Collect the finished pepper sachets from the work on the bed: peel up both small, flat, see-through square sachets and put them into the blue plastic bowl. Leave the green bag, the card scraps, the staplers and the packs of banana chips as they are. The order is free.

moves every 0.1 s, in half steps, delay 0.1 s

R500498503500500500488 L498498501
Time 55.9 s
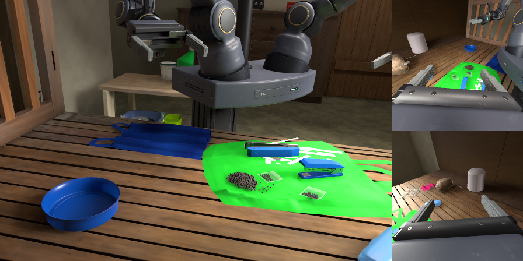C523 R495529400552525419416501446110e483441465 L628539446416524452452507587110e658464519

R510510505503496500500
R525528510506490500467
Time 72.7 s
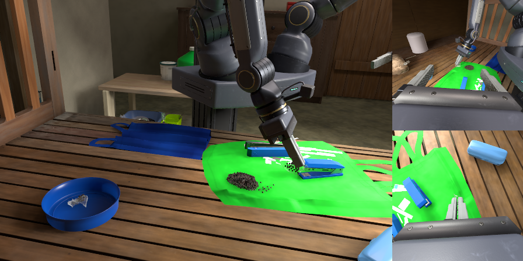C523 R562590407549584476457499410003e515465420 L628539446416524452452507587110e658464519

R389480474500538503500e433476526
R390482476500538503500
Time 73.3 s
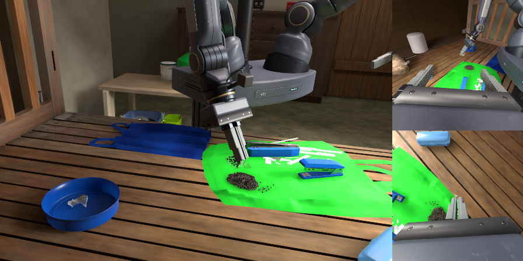C523 R527584399534585459424498435003e496457429 L628539446416524452452507587110e658464519

R386496477500536500500
R388498480498536501500e456502519
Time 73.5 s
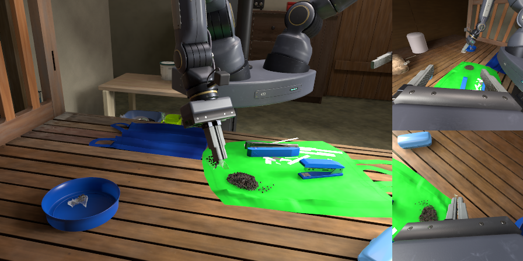C523 R515584397528585455416498445003e490457432 L628539446416524452452507587110e658464519

R387500478498538501500
R387504478498538501500
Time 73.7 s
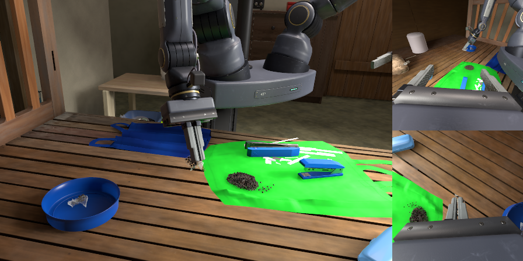C523 R503584394521585451410498457003e485457434 L628539446416524452452507587110e658464519

R384508478497536500500
R385512480497536500500
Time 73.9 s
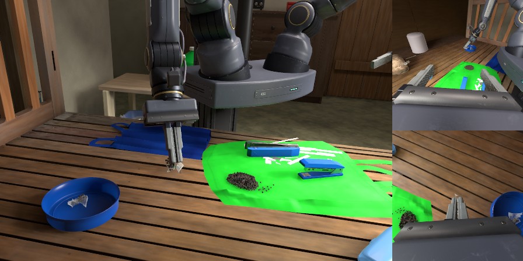C523 R491584392514584448405498470003e482457436 L628539446416524452452507587110e658464519

R389520481497536500500
R389526481497538500500
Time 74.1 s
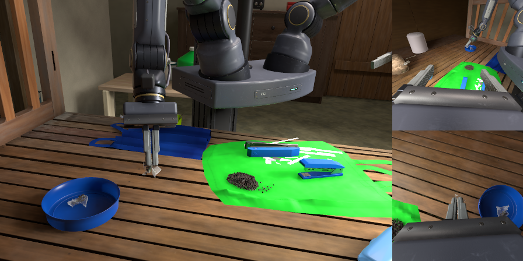C523 R479586390508584446402498482003e478459436 L628539446416524452452507587110e658464519

R394538483496538498500e464544483
R402546484496536498500
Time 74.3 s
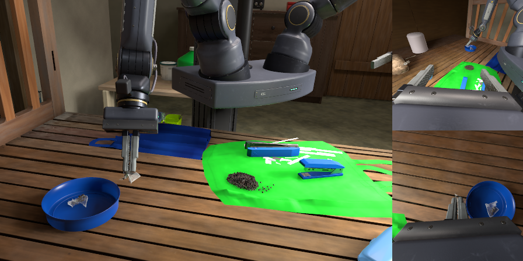C523 R467589388500583445400498496003e475463434 L628539446416524452452507587110e658464519

R419554488497532500500
R443554491497526500500
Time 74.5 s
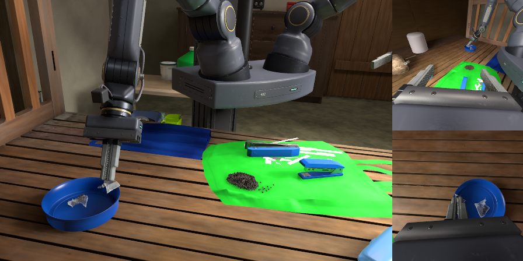C523 R456594386494583444400499510003e470469432 L628539446416524452452507587110e658464519

R465550496497520500500
R480542498499516498524
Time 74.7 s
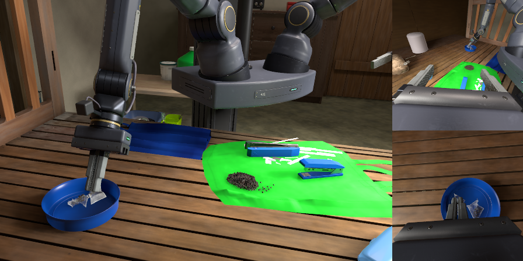C523 R451598385490583444401499517003e469475429 L628539446416524452452507587110e658464519

R492528499500512500500
R496516501
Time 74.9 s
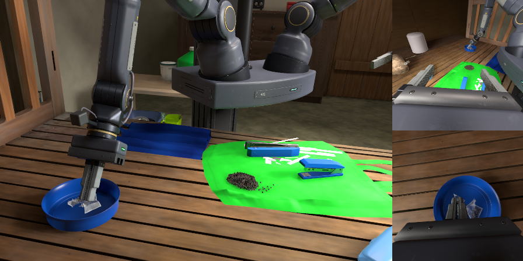C523 R448605384486582445403500525003e468480426 L628539445416524452452507587110e658464519

hold
R501500502498502501500
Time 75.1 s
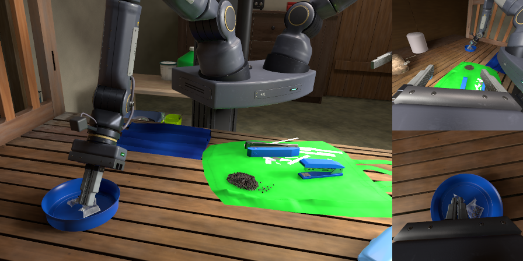C523 R447607384484582445404500528003e469482424 L628539445416524452452507587110e658464519

R501498502
R501498502500500500500
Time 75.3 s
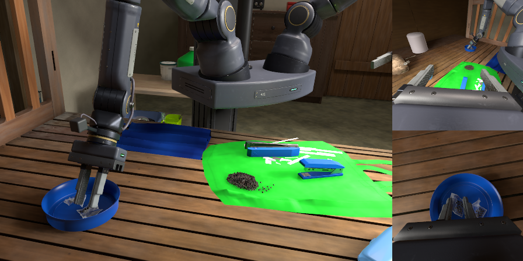C523 R447607384484582445404500528024e469482424 L628539446416524452452507587110e658464519

hold
hold
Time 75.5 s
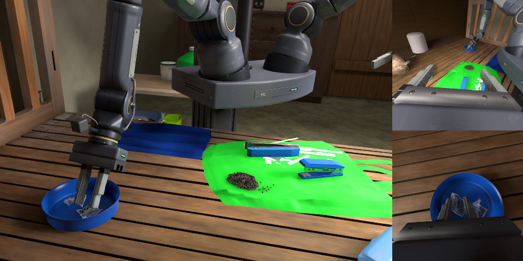C523 R447607384483582445404500529027e469482424 L628539445416524452452507587110e658464519

R501476504
R502452509500500500523
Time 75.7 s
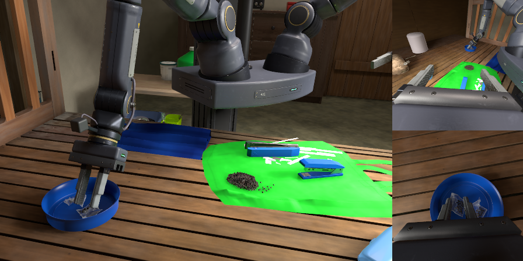C523 R447607385483582445404500528027e469482424 L628539446416524452452507587110e658464519

R504428517
R509416529500500500540
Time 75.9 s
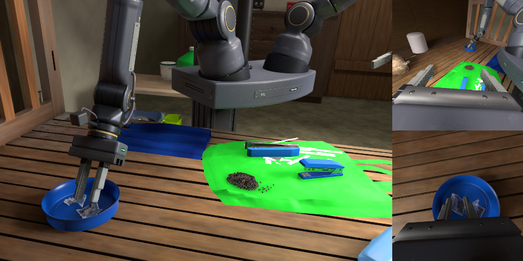C523 R447602385483582445404500528027e470477426 L628539445416524452452507587110e658464519

R514410544499500498540
R514412554499500498540
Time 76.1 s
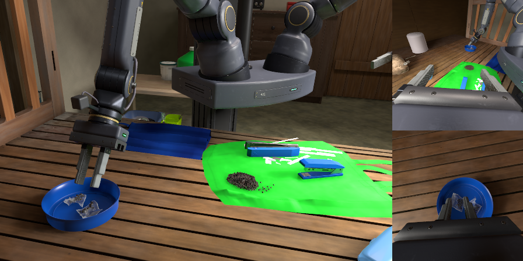C523 R448594388483582445404500528032e471469431 L628539445416524452452507587110e658464519

R514434551500500500540e511438562
R513456539500500500540
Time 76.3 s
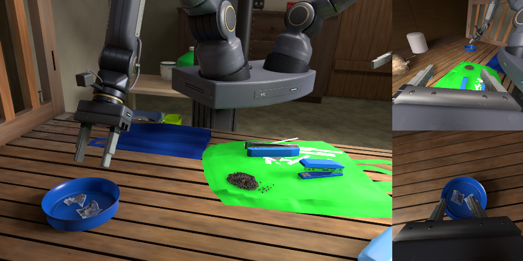C523 R450584394484582445404500529061e473460439 L628539446416524452452507587110e658464519

R507476523500500500535
R502492509
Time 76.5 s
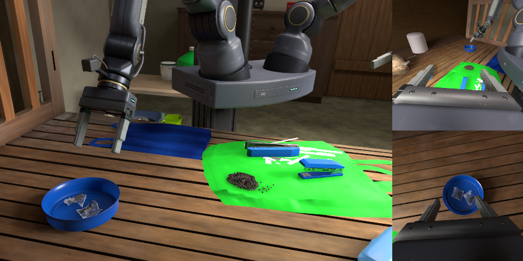C523 R451579398483582445404500529090e474455444 L628539446416524452452507587110e658464519

hold
hold
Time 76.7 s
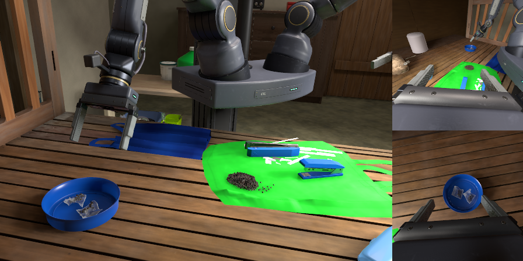C523 R451578399483582445404500529110e475454445 L628539446416524452452507587110e658464519

hold
hold
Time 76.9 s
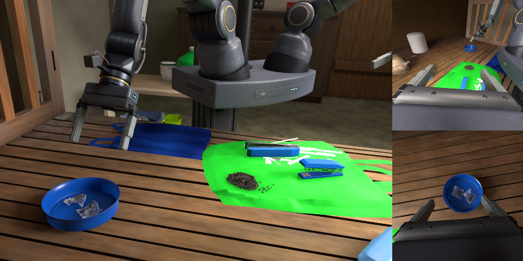C523 R451578399483582445404500529110e475454445 L628539446416524452452507587110e658464519

hold
hold
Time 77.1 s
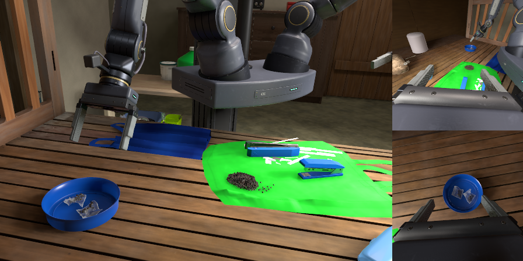C523 R451578399483582445404500529110e475454445 L628539446416524452452507587110e658464519

hold
hold
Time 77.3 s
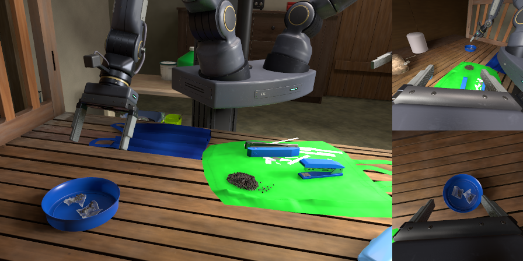C523 R451578399483582445404500529110e475454445 L628539446416524452452507587110e658464519

hold
hold
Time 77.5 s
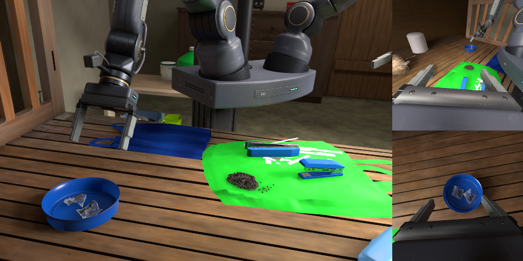C523 R451578399483582445404500529110e475454445 L628539446416524452452507587110e658464519

done
